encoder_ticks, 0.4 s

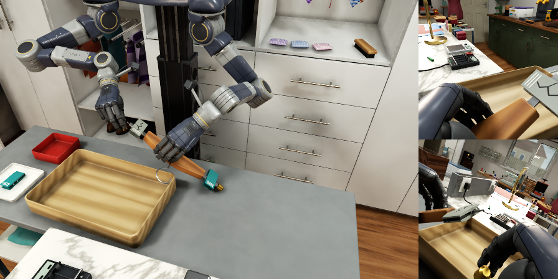R joints 37 71 -106 124 6 -61 94, 430 29 155, 27 39 -88, 88 26 39, 10, tips 14 33 124, 23 60 125, 6 56 125, -10 43 56, -22 42 51. L joints 80 44 -75 103 79 -62 8, 484 200 143, 2 -63 -77, -98 15 -14, 40, tips 16 -19 124, 21 -73 125, 4 -74 125, -12 -73 121, -27 -70 109. Torso joints 625. Base. Camera 1142 561 743, -75 -24 -61, -31 95 0
2465,2852,843,3456,2120,1352,3114,10,14,33,124,23,60,125,6,56,125,-10,43,56,-22,42,51,2957,2545,1192,3219,2951,1343,2138,40,16,-19,124,21,-73,125,4,-74,125,-12,-73,121,-27,-70,109,625,0,0,2048

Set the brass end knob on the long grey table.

2311,2792,908,3425,2173,1057,3178,0,16,42,122,23,53,123,6,51,123,-11,43,56,-21,41,52,2958,2544,1192,3219,2951,1343,2137,25,17,-58,110,20,-53,120,5,-60,120,-12,-68,120,-27,-69,109,626,0,0,2048
